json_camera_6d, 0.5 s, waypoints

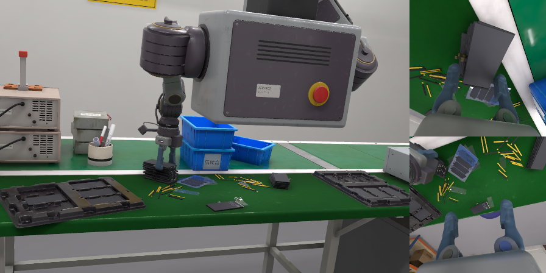R 58 -71 1301, -10 97 21, 94 2 34, 72. L -122 84 1383, -10 97 21, 49 -14 86, 58. Base. Camera 439, 10 -97 -21
{"right": {"position": [0.058, -0.071, 1.301], "rotation": [-0.324, -0.233, 0.917, 0.941, 0.021, 0.338], "gripper": 0.072}, "left": {"position": [-0.122, 0.084, 1.383], "rotation": [-0.868, -0.186, 0.460, 0.486, -0.137, 0.863], "gripper": 0.058}, "base": [0.000, 0.000, 0.000]}

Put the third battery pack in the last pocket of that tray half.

{"right": {"position": [0.058, -0.071, 1.301], "rotation": [-0.324, -0.233, 0.917, 0.941, 0.021, 0.338], "gripper": 0.072}, "left": {"position": [-0.122, 0.084, 1.383], "rotation": [-0.868, -0.187, 0.459, 0.486, -0.138, 0.863], "gripper": 0.038}, "base": [0.000, 0.000, 0.000]}
